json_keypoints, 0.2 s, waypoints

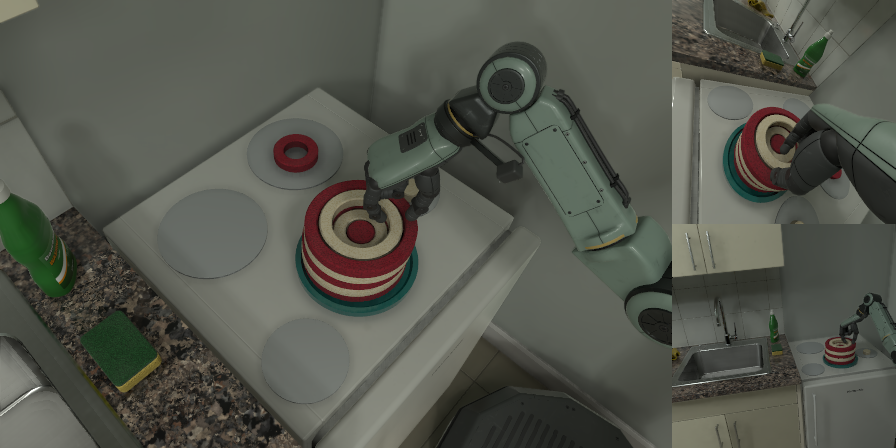R 543 38 989, -5 -4 -100, 78 62 -6, 13, tips 19 33 149, 21 80 150, 8 52 83, -13 49 75. Base. Camera 358 485 1614, 32 -49 -81, -81 -59 3
{"arm": {"points": [548.9, 42.5, 1108.4, 529.9, 27.9, 989.6, 556.1, 48.6, 987.6], "thumb": [19.3, 33.2, 148.6], "index": [20.6, 79.7, 149.8], "middle": [8.5, 51.8, 82.9], "ring": [-13.4, 48.6, 75.0]}, "base": [0.0, 0.0, 0.000]}

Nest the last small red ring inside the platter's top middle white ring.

{"arm": {"points": [548.9, 42.5, 1111.3, 529.5, 27.5, 992.6, 556.6, 48.9, 990.5], "thumb": [19.5, 32.6, 148.6], "index": [20.4, 80.2, 149.7], "middle": [7.9, 51.8, 87.5], "ring": [-13.4, 48.1, 78.7]}}
